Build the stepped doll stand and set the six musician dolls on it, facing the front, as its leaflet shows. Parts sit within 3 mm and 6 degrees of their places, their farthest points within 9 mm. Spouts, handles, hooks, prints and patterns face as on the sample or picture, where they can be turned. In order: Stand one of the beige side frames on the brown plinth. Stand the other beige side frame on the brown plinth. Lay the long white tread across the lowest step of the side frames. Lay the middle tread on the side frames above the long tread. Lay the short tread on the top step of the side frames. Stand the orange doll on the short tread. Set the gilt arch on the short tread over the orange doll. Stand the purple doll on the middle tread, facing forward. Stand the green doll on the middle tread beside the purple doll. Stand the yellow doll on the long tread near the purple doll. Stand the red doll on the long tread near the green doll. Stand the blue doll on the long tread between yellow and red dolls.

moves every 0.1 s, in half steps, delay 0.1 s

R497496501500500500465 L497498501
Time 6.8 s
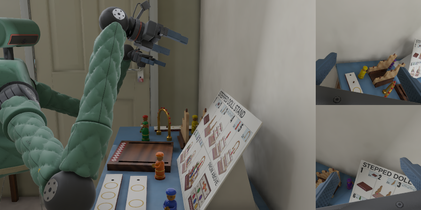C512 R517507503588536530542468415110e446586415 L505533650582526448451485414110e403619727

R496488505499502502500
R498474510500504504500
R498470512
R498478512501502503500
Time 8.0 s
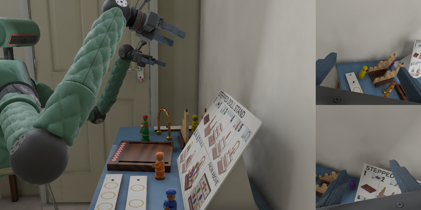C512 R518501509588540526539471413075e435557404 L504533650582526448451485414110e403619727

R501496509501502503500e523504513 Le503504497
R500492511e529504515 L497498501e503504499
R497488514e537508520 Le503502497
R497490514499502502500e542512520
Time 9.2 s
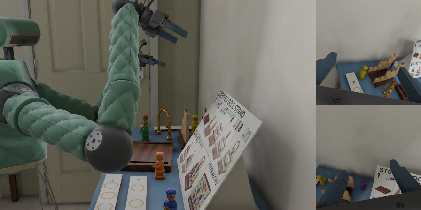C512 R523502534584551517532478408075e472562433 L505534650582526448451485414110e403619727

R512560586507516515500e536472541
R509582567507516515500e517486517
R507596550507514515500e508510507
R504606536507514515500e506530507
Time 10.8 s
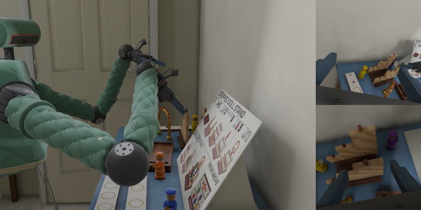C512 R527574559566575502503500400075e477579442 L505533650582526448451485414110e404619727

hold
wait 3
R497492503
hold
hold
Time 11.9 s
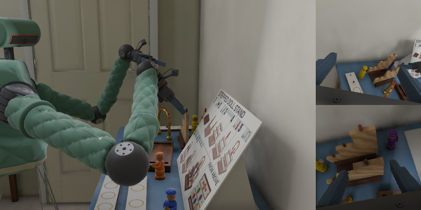C512 R528575559566575502503500400075e477579442 L505533650582526448451485414110e404619727

R519544501
R518540503
R510528502
R504512501
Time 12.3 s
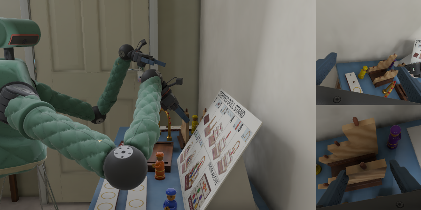C512 R532584559566576502502500400075e476582441 L505533650582526448451485414110e404619727

hold
hold
R497496501500500500471
hold
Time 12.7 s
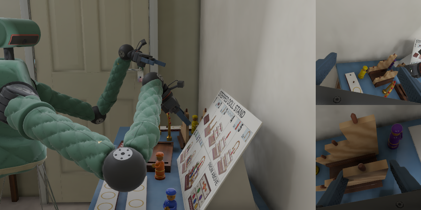C512 R532585559566575502503500400071e475582441 L505533650582526448451485414110e404619727

hold
hold
R497494501
R497482501
R497468501
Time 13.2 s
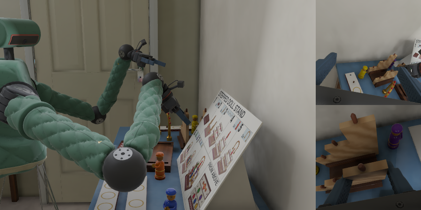C512 R532584559566576502503500400059e476582441 L505533650582526448451485414110e404619727

R497450501
R497438501
R497444501
R497458501
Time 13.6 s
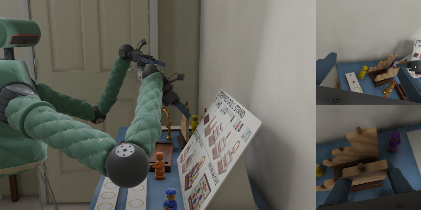C512 R532575559565576502503500400059e478579444 L505533650582526448451485414110e404619727

R497476501
hold
hold
R497496486501494498500
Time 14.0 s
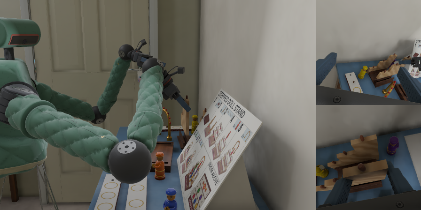C512 R532571559566576501502500400059e479578444 L505533650582526448451485414110e404619727

R497496469500490500500
R494494442500482500500
R493494429500472500500
R489492432501466498500
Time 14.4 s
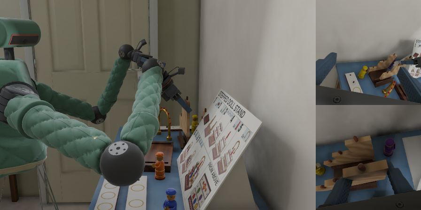C512 R532571551565575508512500401059e467575430 L505533650582526448451485414110e404619727

R484492447500462500500
R482494470500462500500
R479494488500460500500
R474498505500460500500
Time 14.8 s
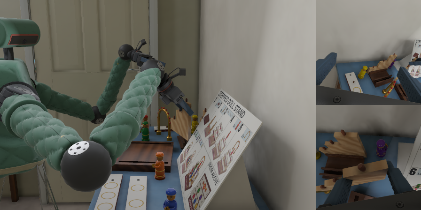C512 R529570541561575525539500408059e451568415 L504533650582526449451485414110e403619727

R472496517500462500500e475482480
R470496523500462500500e486490491
R470494523500462500500e490496492
R470496523502462501500
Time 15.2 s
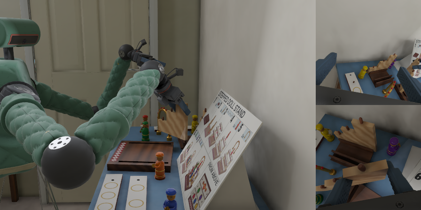C512 R524570544551576541563499423059e446564411 L505533650582526448451485414110e403619727

R469496525502460501500
R469496525500460500500
R469496525500460500500
R468496522500462500500
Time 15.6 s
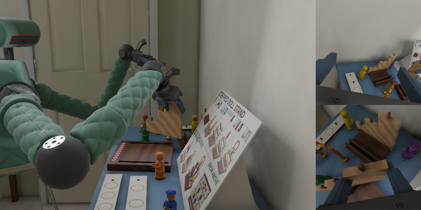C512 R518570549537576554583500444059e445564411 L505533650582526448451485414110e404619727

R468496522500462500500
R469496520500462500500
R469498520500462500500
R469508520500464500500
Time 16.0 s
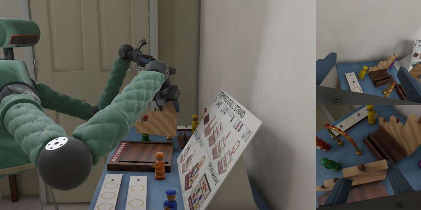C512 R512570553520576562595500469059e447566412 L505533650582526448451485414110e404619727

R472518517500468500500
R481528512500478500500
R490530505500490500500
R495518502
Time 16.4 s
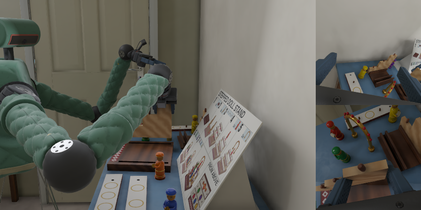C512 R507576556508576565599500488059e447567412 L505533650582526448451485414110e404619727

hold
R497498501
hold
hold
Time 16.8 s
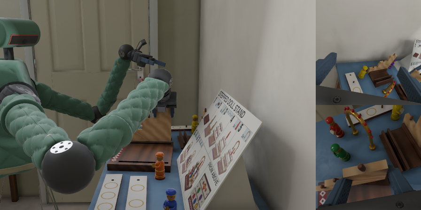C512 R507578556508576565599500489059e447568412 L505533650582526448451485414110e404619727

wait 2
R497502501502500501500
R497506501
R497508501
R497506501
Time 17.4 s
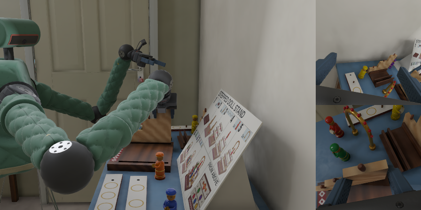C512 R507579556507575566599500489059e447568412 L505533650582526448451485414110e404619727

R496506500
R496506500
R498508499
R497508501
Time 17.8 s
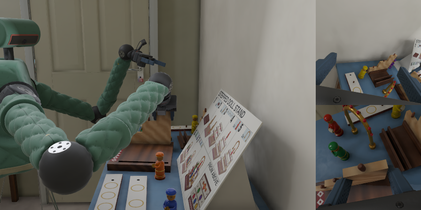C512 R507581556507575566599500489059e446568411 L505533650582526448451485414110e404619727

R497508501
R497508503
R497510503499500497500
R497510503500500496500
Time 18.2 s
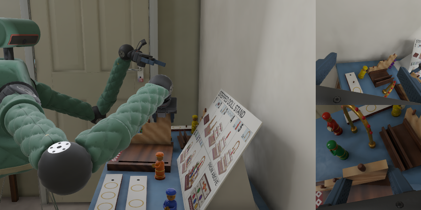C512 R507583556507575565599500489059e446568411 L505533650582526448451485414110e404619727

R497508503
R497508503500500496500
hold
hold
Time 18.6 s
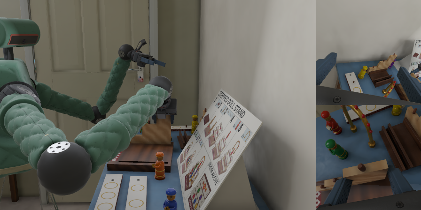C512 R507584556507575566599500489059e445568411 L504533650582526448451485414110e404619727

R497512503
R496514505498500493500
hold
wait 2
R497506503499500497500
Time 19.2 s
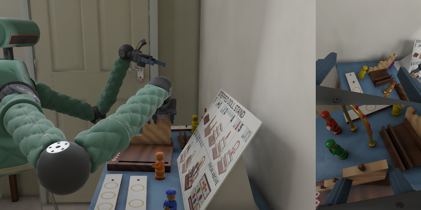C512 R507584556508575566599499489059e445568411 L505533650582526448451485414110e404619727

R497498501499500502513
R497496501
hold
hold
hold
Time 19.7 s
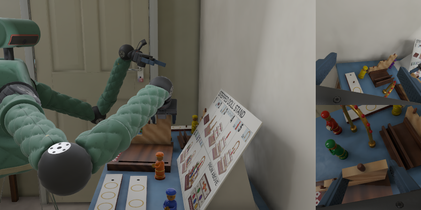C512 R507584556507575566599501489072e446568411 L505533650582526448451485414110e404619727

hold
hold
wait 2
R496484494
R497468486
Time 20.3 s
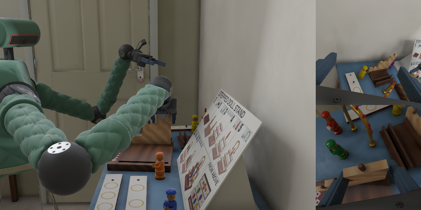C512 R507583556507575566599500489072e445568411 L505533650582526448451485414110e404619727

R498442476500502500500
R502426473500506500503
R513422483498518499500
R528430500497530501500
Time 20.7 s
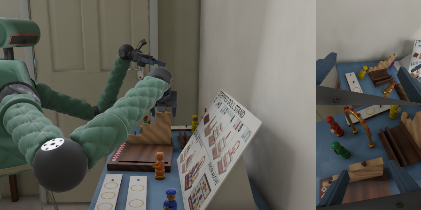C512 R508570551511575565599500483075e444564410 L504533650582526448451485414110e404619727

R537440510497536501500
R541448511496538500500e552510537
R541454511496538500500
R543458512497538501500
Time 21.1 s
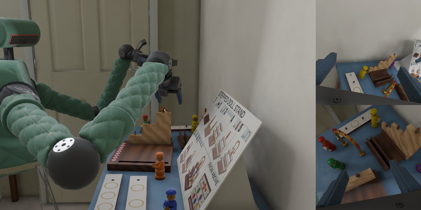C512 R516560553525577558592501460075e454566417 L505533650582526448451485414110e404619727

R546468513497538501500
R552474515497538501500
R553482518497538501500
R556488517497538501500
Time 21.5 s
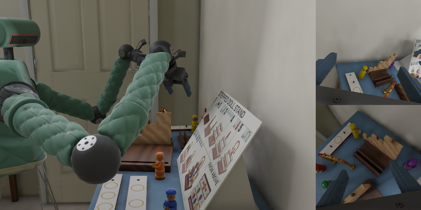C512 R527554556539579548577501437075e465568427 L505533650582526448451485414110e404619727

R556494517497538501500
R556500515497536501500
R550506515497538501500
R543514512497538501500
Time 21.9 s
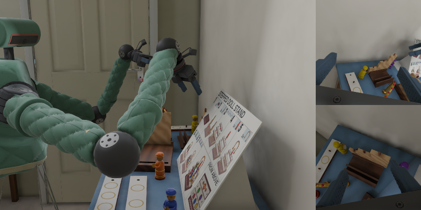C512 R539554559549580535557501418075e475569438 L505533650582526448451485414110e404619727

R533524508497536501500
R526532504497536503500
R518538503499536504500
R511546500499538502500
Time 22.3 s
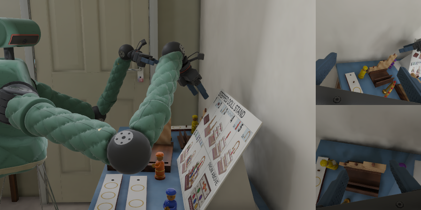C512 R547560560554582519532500405075e480572445 L505533650582526448451485414110e404619727

R503550499499536502500
R499550497497532501500
R497536497497522501500
R496522499499516502500
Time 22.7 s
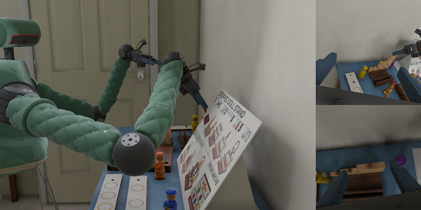C512 R548571560556583505508500400075e482575448 L505533650582526448451485414110e404619727

R498510499
R497502501e503498503
Re502498501
hold
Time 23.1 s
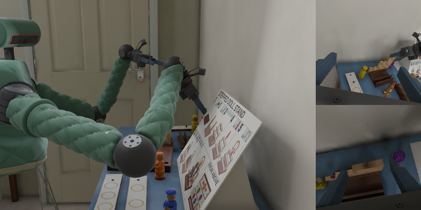C512 R548574560556583502503500400075e482575448 L505533650582526448451485414110e404619727

R499496502
R502506501
R506520502
R512534502
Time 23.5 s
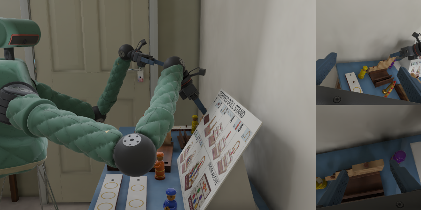C512 R549576560556583502503500400075e482576447 L505533650582526448451485414110e404619727

R515544501
R515540501
R510526502
R504512501
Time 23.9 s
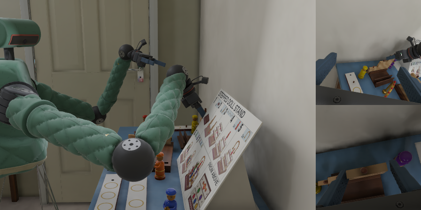C512 R552584560555583502503500400075e481579447 L505533650582526448451485414110e404619727

hold
hold
R496496500500500500471
R497496501
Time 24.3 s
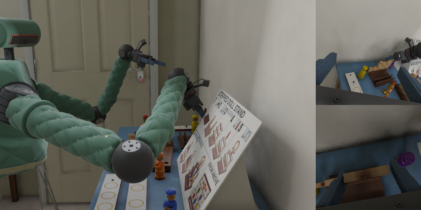C512 R552585560555583502503500400075e481579447 L505533650582526448451485414110e404619727

hold
hold
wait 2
R497494501
R497482501
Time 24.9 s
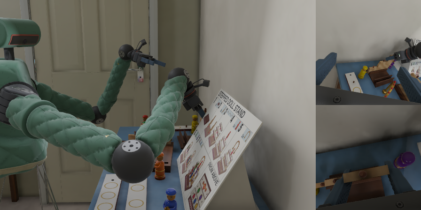C512 R552585560555583502503500400059e481579447 L505533650582526448451485414110e404619727

R497468501
R496450500
R496438500
R497444501
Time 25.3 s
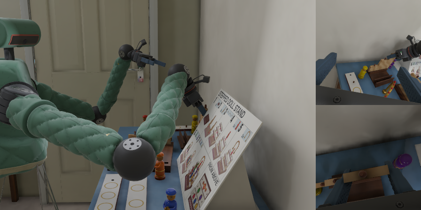C512 R552578560555583502504500400059e482576449 L505533650582526448451485414110e404619727

R497456503
R497476501
hold
hold
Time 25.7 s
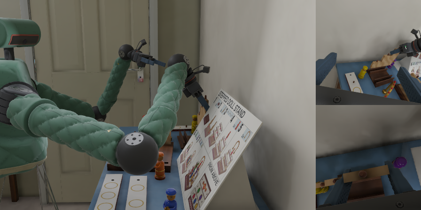C512 R552571560555583502504500400059e483575450 L505533650582526448451485414110e404619727

hold
R491484496501496498500
R485470490501488498500
R476450478500478500500
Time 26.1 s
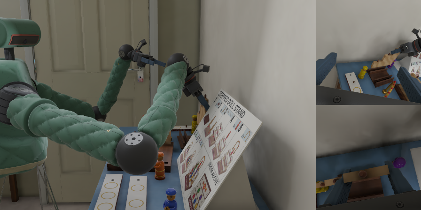C512 R551568558556583505509500400059e482574448 L505533650582526448451485414110e404619727

R468434473500470500500
R461420466500466500500
R460418464500464500500
R457420460500460500500e466474455
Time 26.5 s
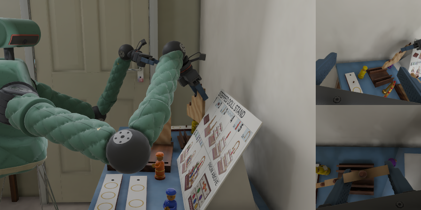C512 R544554552553583517531500405059e476568439 L504533650582526448451485414110e404619727

R454430457500460500500e459472450
R448440450500460500500e453480448
R445450447502462501500
R441468441502462501500
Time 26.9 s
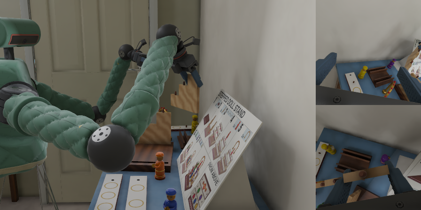C512 R533541540544583534560500420059e466563427 L504533650582526448451485414110e404619727

R436482437500462500500
R435500435500462500500
R436516437500460500500
R441534441500460500500
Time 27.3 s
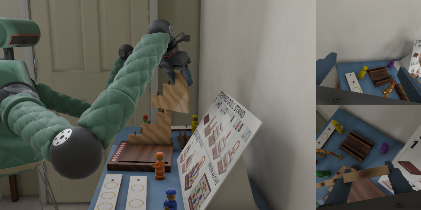C512 R521542528535583544578500438059e445559411 L504533650582526448451485414110e404619727

R445546447500462500500
R448560450500462500500
R451568454500462500500
R454574457499460502500
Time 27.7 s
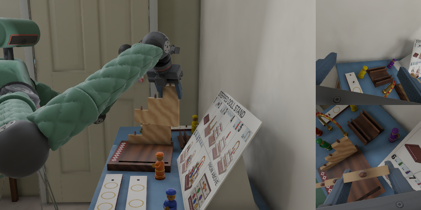C512 R511554517522583552592499462059e420549398 L504533650582526448451485414110e403619727

R456578458499460502500
R462580464500466500500e449480487
R468578471500474500500
R478564483500482500500
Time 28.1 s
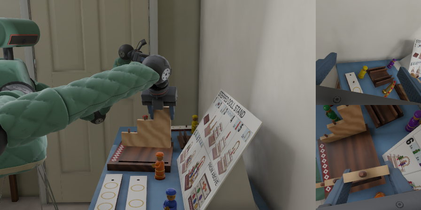C512 R503572509508583556599500486059e406543394 L505533650582526448451485414110e403619727

R489542494
R494520498
hold
hold
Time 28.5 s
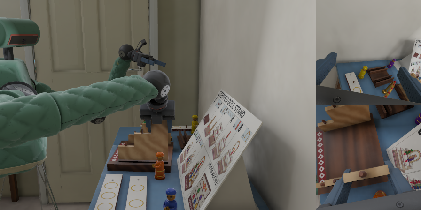C512 R502578508506583556599500489059e404542393 L505533650582526448451485414110e403619727

hold
hold
R499500502
R499504502499500502500
R497506501
